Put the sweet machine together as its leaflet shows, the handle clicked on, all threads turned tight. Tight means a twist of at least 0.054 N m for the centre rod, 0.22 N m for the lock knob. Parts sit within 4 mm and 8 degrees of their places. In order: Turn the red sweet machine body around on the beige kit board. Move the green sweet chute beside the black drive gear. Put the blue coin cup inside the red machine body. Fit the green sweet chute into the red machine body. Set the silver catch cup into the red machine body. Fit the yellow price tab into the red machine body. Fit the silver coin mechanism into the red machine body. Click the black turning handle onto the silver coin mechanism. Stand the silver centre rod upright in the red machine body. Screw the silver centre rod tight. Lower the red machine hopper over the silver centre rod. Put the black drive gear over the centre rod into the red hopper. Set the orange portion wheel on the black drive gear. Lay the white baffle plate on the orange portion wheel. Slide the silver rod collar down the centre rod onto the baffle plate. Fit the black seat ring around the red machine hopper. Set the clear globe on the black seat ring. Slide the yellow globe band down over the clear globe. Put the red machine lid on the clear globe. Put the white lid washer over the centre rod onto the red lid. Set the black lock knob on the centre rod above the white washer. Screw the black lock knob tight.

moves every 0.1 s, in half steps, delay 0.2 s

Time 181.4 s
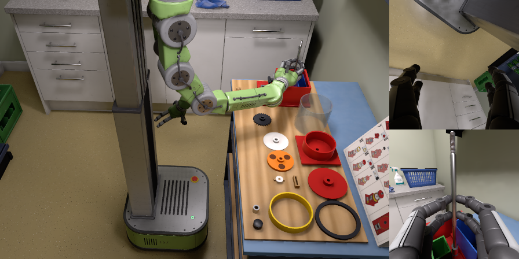C544 R611724587553500585585499447006t519489646i518511646m482510646r482489646e507708507 L468835613457587525419475447126t518574647i518426647m482426647r482574647e469708599

Rt500498500i500501500m500501500r500498500
Rt500494500i500505500m500507500r500494500
Rt500493500i500508500m500509500r500493500
Ri500507500m500507500
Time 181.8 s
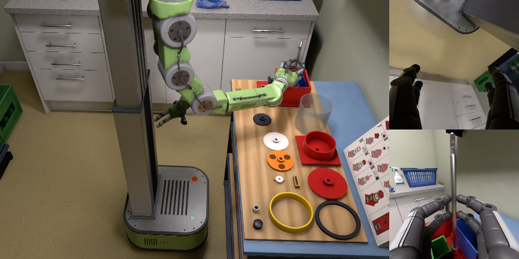C544 R611724587553500585585499447010t519487646i518513646m482512647r482487646e507708507 L468835613457587525419475447126t518574647i518426647m482426647r482574647e469708599

hold
R498498500t500499501
R498488500490492505500
R500474500481480510500
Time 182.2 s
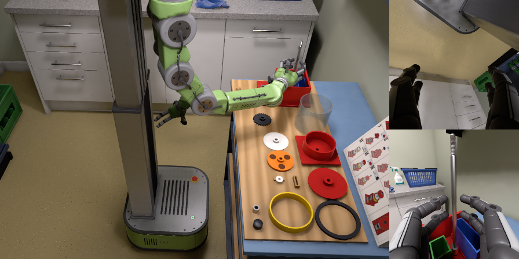C544 R611724587553500585585499447023t519480646i518520646m482520647r482481646e507708507 L468835613457587525419475447126t518574647i518426647m482426647r482574647e469708599

R504460498467468515500
R506452495456460520500
R508450495447458519500
R508452495445456515500
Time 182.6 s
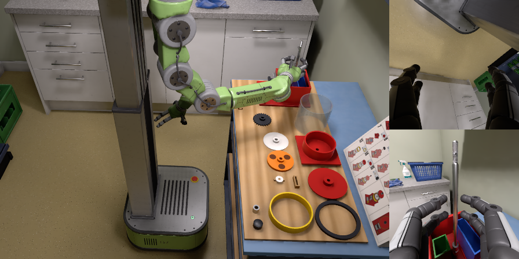C544 R611718587537518591593498462024t519480647i518520646m482520647r482480646e516701508 L468835613457587525419475447126t518574647i518426647m482426647r482574647e469708599

R506454495443456511500
R506454495442456507500
R506458499444454501500
R504462500444454497500
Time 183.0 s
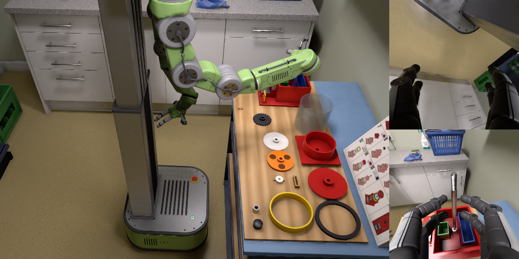C544 R612710586507555583600499493024t519480647i518520646m482520647r482480646e537684514 L468835613457587525419475447126t518574647i518426647m482426647r482574647e469708599

R504470500445456493500
R504474502447456489500
R502480502448456485500
R502484502448456479500
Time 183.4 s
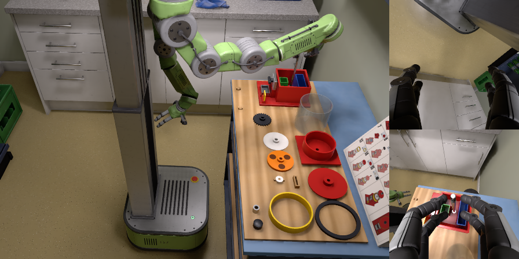C544 R613704585486586549596499529024t519480647i518520646m482520647r482480646e551662525 L468835613457587525419475447126t518574647i518426647m482426647r482574647e469708599

R502488502452456474500
R502488504455456472500
R500492504464464475500
R500494504474470480500
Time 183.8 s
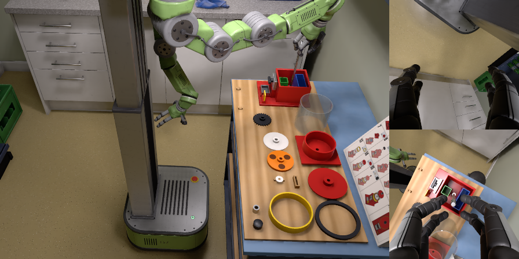C544 R614702584490598516583499555024t519480647i518520646m482520647r482480646e553650538 L468835613457587525419475447126t518574647i518426647m482426647r482574647e469708599

R502496504487456487500
R505498506497436494500
R505500508500412500500
R503500512500394500500
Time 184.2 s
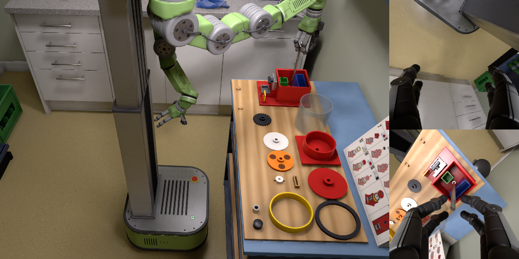C544 R616702586500600499557500582024t519480647i518520646m482520647r482480646e552650543 L468835613457587525419475447126t518574647i518426647m482426647r482574647e469708599

R499498516500386500500
R495498516500386500500
R493496517500386500500
R489498513500388500500
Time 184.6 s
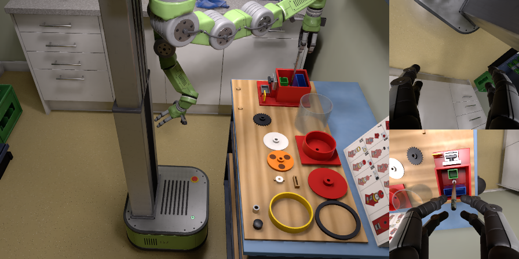C544 R617702588500600499491501600024t519480647i518520646m482520647r482480646e553648546 L468835613457587525419475447126t518574647i518426647m482426647r482574647e469708599

R489498509500400500500
R488500505500420500500
R492498503502454500500
hold
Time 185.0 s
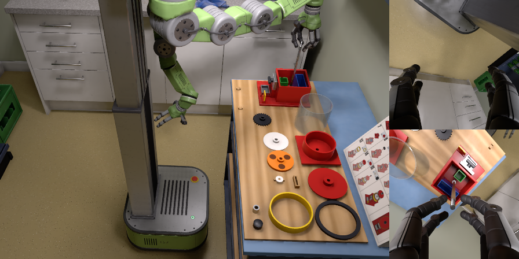C544 R615702592500600499425501566024t519480647i518520646m482520647r482480646e552648547 L468835613457587525419475447126t518574647i518426647m482426647r482574647e469708599

R498498496500498500500
hold
hold
hold
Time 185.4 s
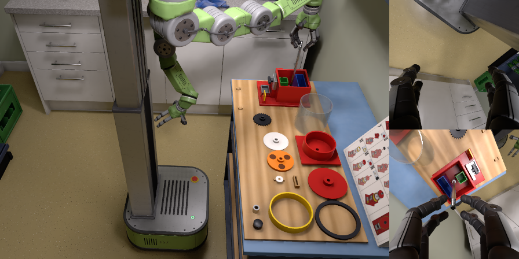C544 R615702592500600500417500555024t519480647i518520646m482520647r482480646e552649547 L468835613457587525419475447126t518574647i518426647m482426647r482574647e469708599

hold
hold
R496498496
hold
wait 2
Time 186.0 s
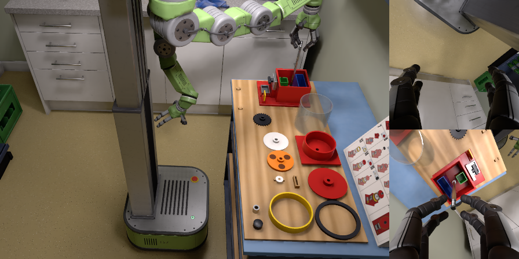C544 R614702592500600500417500555024t519480647i518520646m482520647r482480646e552649547 L468835613457587525419475447126t518574647i518426647m482426647r482574647e469708599

Rt500506500i500496501m500495500r500504501
hold
Rt500506500i500496500m500495500r500504500
Rt500506500i500494500m500495500r500506500
Rt500506500i500494500m500495500r500506500
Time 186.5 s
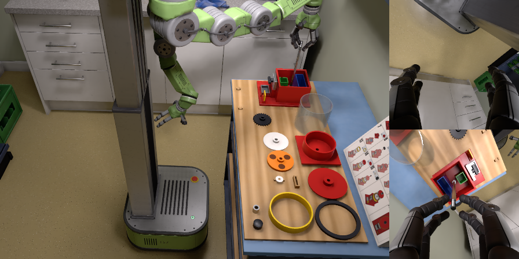C544 R614702592500600500417500555014t519486647i518516647m482515647r482484647e552649547 L468835613457587525419475447126t518574647i518426647m482426647r482574647e469708599

Rt500506500m500495500
Rt500500499i500494500m500495500r500506500
R496498498i500499500m500495500r500506500
Ri500499499m500495500r500506500
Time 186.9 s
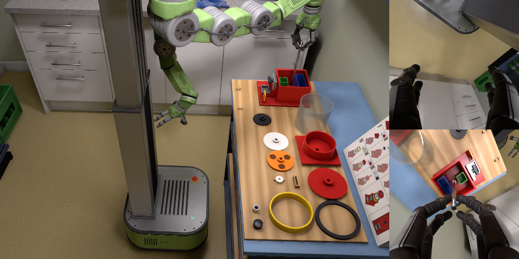C544 R615702592500600500417500555007t519489648i518512647m482511647r482489647e552649547 L468835613457587525419475447126t518574647i518426647m482426647r482574647e469708599

Rt500502499i500497498m500499499r500502499
Rt500509497i500488495m500492496r500509495
Rt500515494i500480491m500484491r500517490
Rt500518492i500475488m500479488r500521488
hold
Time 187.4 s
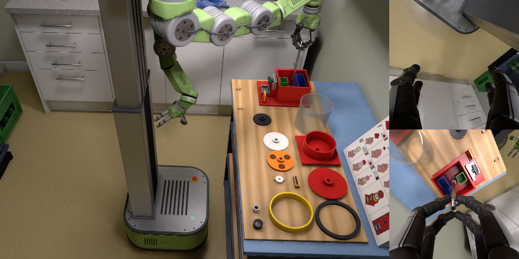C544 R614702592500600500417500555004t519489647i518510646m482506645r482495645e552649547 L468835613457587525419475447126t518574647i518426647m482426647r482574647e469708599

R498496496500516500500
R501496494500546500500
R505496490500576500500e504494496
R507498483500598500500e503500494
R504498482500612500500
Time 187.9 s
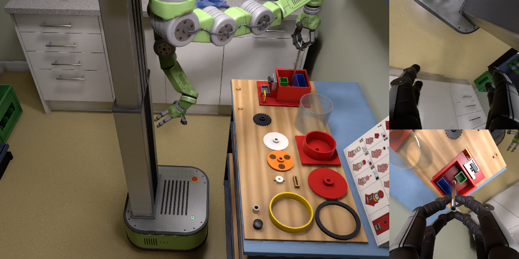C544 R615702591500600500437500578004t519489647i518509647m482506645r482495645e553648547 L468835613457587525419475447126t518574647i518426647m482426647r482574647e469708599

R500498480500616500500
R496496478500616498500
R492498479500616498500
R488498481500618500500e491512489
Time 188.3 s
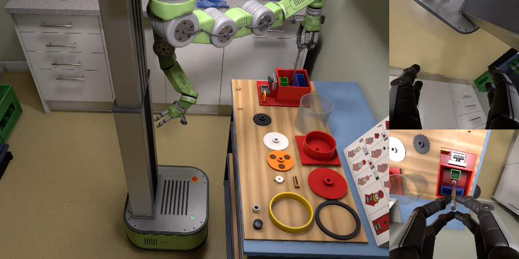C544 R616702588500600500504500600004t519489647i518509647m482506645r482495645e553649544 L468835613457587525419475447126t518574647i518426647m482426647r482574647e468708599

R486498483502616500500e495512490
R485498485500616500500
R481498488500616500500
R479498492500616500500
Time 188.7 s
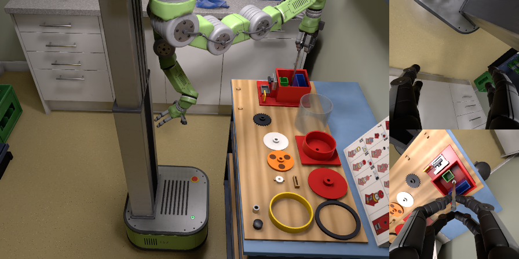C544 R615702584500600500577500563004t519490647i518510647m482506645r482495645e551652542 L468835613457587525419475447126t518574647i518426647m482426647r482574647e469708599

R478498496500616500500
R478498500500616500500e486494497
R480498504500616500500
R481498508502616500500
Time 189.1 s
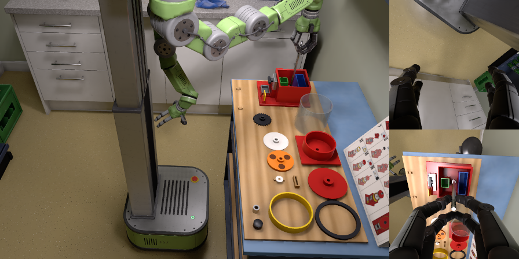C544 R611702583500600499599500484004t519490647i518510647m482506645r482495645e547651541 L468835613457587525419475447126t518574647i518426647m482426647r482574647e469708599

R483498510502616500500e490494503
R487498511500608500500e495496507
R491498511500592500500e499496508
R493498507500564500500e501500506
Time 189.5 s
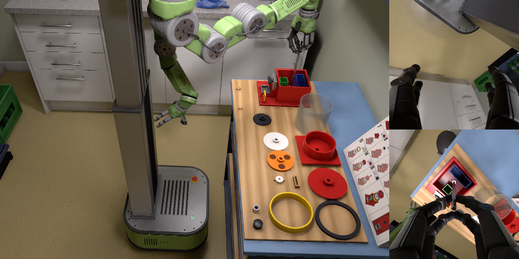C544 R608702585500600500554500416004t519490647i518510647m482506645r482495645e545649541 L468835613457587525419475447126t518574647i518426647m482426647r482574647e469708599

R494498503500530500500e500504504
hold
hold
R496498498500498500500t500512494i500482491m500485492r500515492
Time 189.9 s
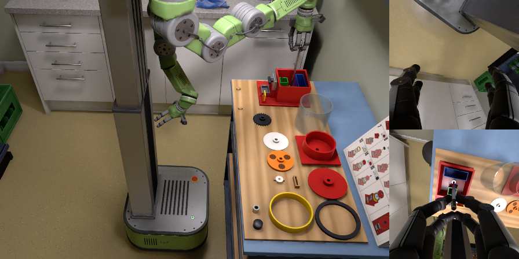C544 R608702587500600500519500402004t519490647i518510647m482506645r482495645e545649542 L468835613457587525419475447126t518574647i518426647m482426647r482574647e469708599

R498498496500490500500t500504499i500493498m500495498r500505498
R497498492500466500500t500499500i500501500m500501500r500499500
R499498488500438500500t500499500i500501500m500501500r500499500
R505498486500410500500t500498500i500502500m500502500r500498500
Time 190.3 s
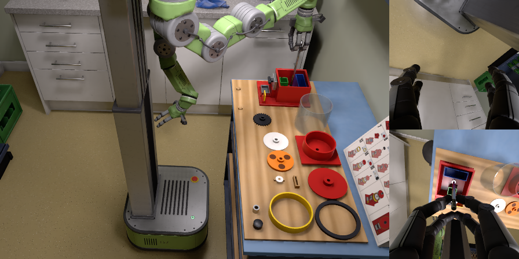C544 R608702586500600499529499404006t519489647i518511647m482507645r482494646e545649542 L468835613457587525419475447126t518574647i518426647m482426647r482574647e469708599

R509498485500392500500t500498500m500502500r500498500e510522495
R513498487500384500500t500495500i500505499m500505500r500493500e512524497 Le496502500
R513500489500384500500t500497499i500504499m500506500r500492500
R515498493500382500500m500506501r500493501
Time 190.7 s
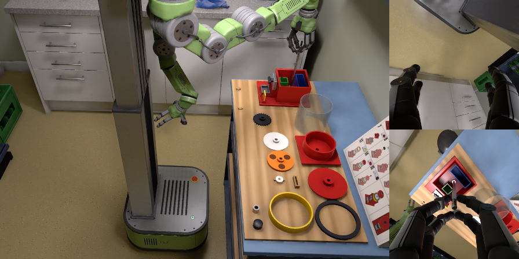C544 R609702584500600499586499449012t519486647i518514647m482510645r482491646e547654541 L468835613457587525419475447126t518574647i518426647m482426647r482574647e468708599

R516498497500382500500t500499500i500501500
R514498501500384500500m500503501r500498501
R514498503500382500500
R513498507500382500500r500499500
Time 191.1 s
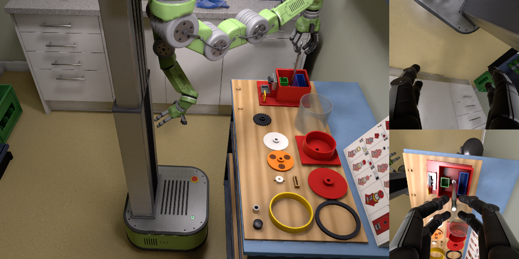C544 R614702584500600499591500541017t519483647i518517647m482515646r482485647e550654542 L468835613457587525419475447126t518574647i518426647m482426647r482574647e468708599

R511496511500382500500
R507498513500382500500
R503498514500384500500
R499498516500384500500
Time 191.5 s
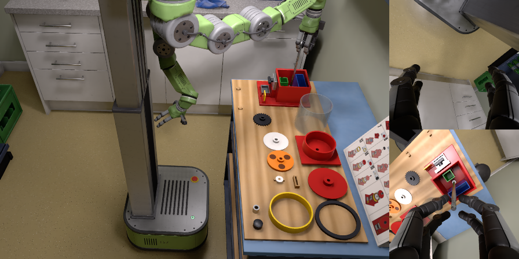C544 R616702587500600500529500596017t519483647i518517647m482516647r482484647e553652544 L468835613457587525419475447126t518574647i518426647m482426647r482574647e468708599

R495498516500382500500
R491498515500382500500
R489498513500382500500t500503500i500497500m500497500r500503500
R485498509500382500500t500505500i500495500m500495500r500505500
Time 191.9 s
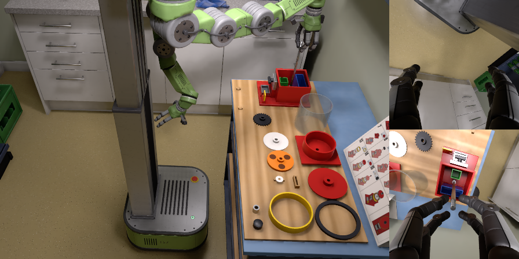C544 R616702590500600499447501585017t519483647i518517647m482516647r482484647e553649546 L468835613457587525419475447126t518574647i518426647m482426647r482574647e468708599

R483498508500382500500t500505500i500495500
R480498506500382500500t500505500i500495500m500495500r500505500
R480498502500386500500i500495500m500495500r500505500
R482498498500400500500t499500500i500499500m500495500r500505500
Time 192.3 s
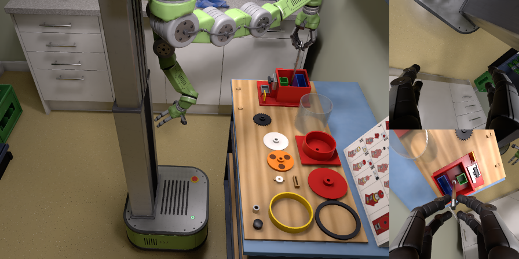C544 R613702592500600500401500515008t519488647i518512647m482511647r482489647e551652547 L468835613457587525419475447126t518574647i518426647m482426647r482574647e468708599

R484500495500420500500m500495500r500505500
R490500497500454500500t500505498i500494497m500497498r500503498
Rt500511495i500485494m500489494r500511494
R498498496500498500500t500517492i500478489m500482489r500518489
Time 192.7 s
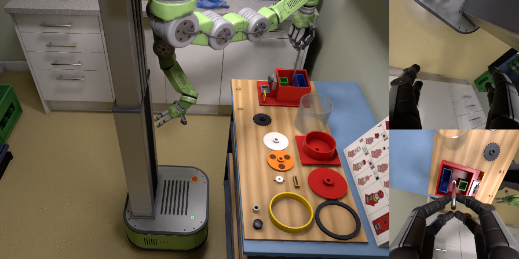C544 R610702592501600500405501468008t518488647i518511647m482507647r482493647e550656547 L468835613457587525419475447126t518574647i518426647m482426647r482574647e468708599

Rt500518492i500476488m500480489r500520489
hold
R498496498500506500500
R502498498500530500500
R506498497500560500500
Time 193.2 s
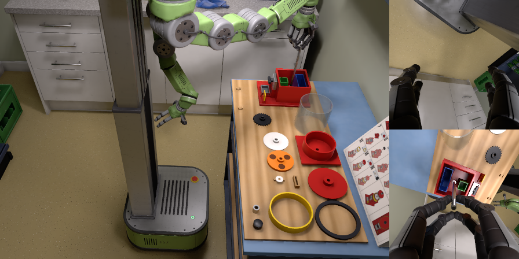C544 R610702592500600500405500468004t519490647i518510647m482505645r482495645e550656547 L468835613457587525419475447126t518574647i518426647m482426647r482574647e468708599

R510498497500588500500
R514498495500604500500
R513498493500612500500
R511498489500614498500
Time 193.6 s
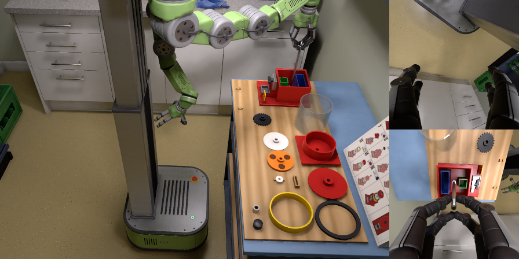C544 R613702592500600499401500516004t518490647i518510646m482505645r482495645e551651547 L468835613457587525419475447126t518574647i518426647m482426647r482574647e468708599

R509498485500616498500
R507498483502614498500
R502498482502614500500
R500498480500616500500
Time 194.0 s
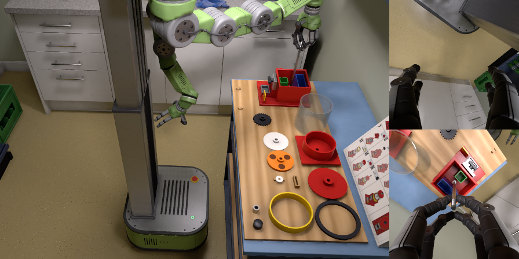C544 R616702590500600499445501584004t518490647i518510647m482505645r482495645e553648546 L468835613457587525419475447126t518574647i518426647m482426647r482574647e468708599

R496498480500616500500
R492498481500614500500
R488498481500614500500
R486498483500614498500
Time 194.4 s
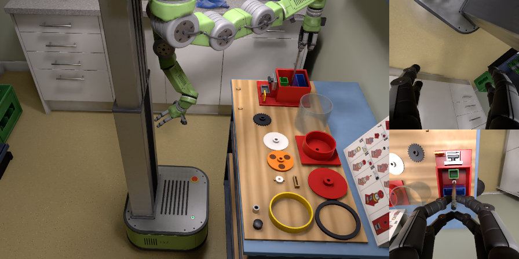C544 R616702586500600500535500594004t518490647i518510647m482505645r482495645e552647544 L468835613457587525419475447126t518574647i518426647m482426647r482574647e468708599

R483498487500616498500
R481498490500616500500
R479498494502614500500
R480498496502614500500
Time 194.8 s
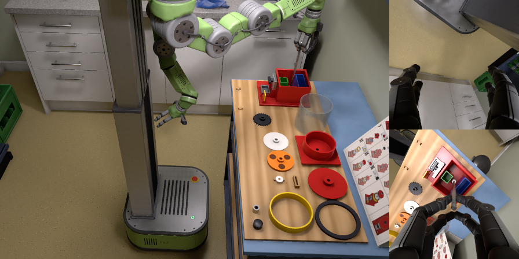C544 R614702584500600499589500546004t518490647i518510647m482505645r482495645e549645541 L468835613457587525419475447126t518574647i518426647m482426647r482574647e468708599

R480498500500614500500i499476488
R480498504500614500500i499476488
R483498508500614500500i499476488
R485498509500612500500i499476488
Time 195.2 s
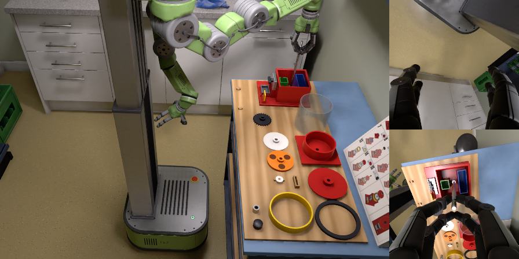C544 R610702584500600500594500465004t518490647i518510647m482505645r482495645e546642540 L468835613457587525419475447126t518574647i518426647m482426647r482574647e468708599

R489498509500598500500i498476488
R491498509500580500500i498476488
R494498505500546500500i498476488
Ri498476488
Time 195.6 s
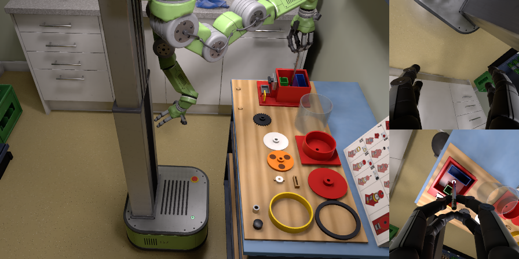C544 R608702586500600500539500408004t518490647i518510647m482505645r482495645e545642541 L468835613457587525419475447126t518574647i518426647m482426647r482574647e468708599

R498498498500502498500i498476488
Ri498476488
Ri498476488
Rt500512494i498482492m500485493r500515493
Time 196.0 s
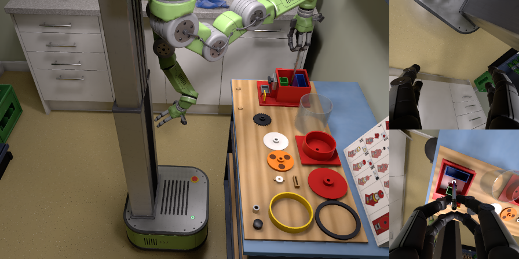C544 R608702586500600499532499405004t518490647i518510647m482505645r482495645e545642542 L468835613457587525419475447126t518574647i518426647m482426647r482574647e468708599

R498498498500498500500t500504498i499493498m500495498r500505498e502506500
R498498496500492500500t500499500i500501500m500501500r500499500e502516500
R499498492500468500500t500499500i500501500m500501500r500499500e504534498 Le498502500
R501500490500440500500t500499500i500502500m500502500r500498500e506540497 Le502500500
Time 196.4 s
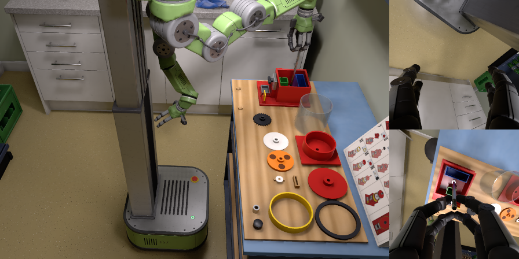C544 R608702586500600499537499407007t518489647i518512647m482507645r482493646e545644542 L468835613457587525419475447126t518574647i518426647m482426647r482574647e468708599

R505498488500416500500t500498500i500502500m500502500r500498500e508532497 Le504500500
R509498487500400502500t500495500i500505499m500506500r500494500
R513498487500392502500m500507501r500493501
R513500491500390500500i500502500
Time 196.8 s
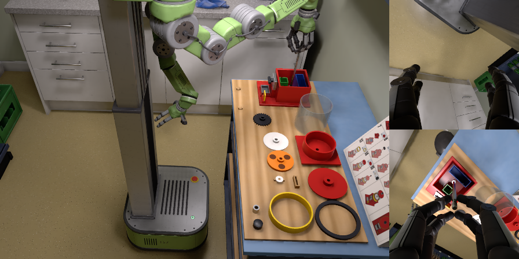C544 R610702584500600499585500448014t518485647i518515647m482510645r482490645e546650541 L468835613457587525419475447126t518574647i518426647m482426647r482574647e468708599

R514498495500390500500m500504501r500496501
R514498497500390500500
R514498501500390500500m500502500r500498500
R512500505500390500500i500500499
